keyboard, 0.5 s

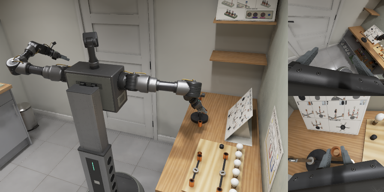R 420 1004 1468, 67 74 1, 2 -1 -100, 30. L -711 667 1875, 76 56 34, 49 -13 -86, 110. Base. Camera 1186, -3 50 87, 100 5 0

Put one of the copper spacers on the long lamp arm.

R> a34 r39 w108 q26 x9
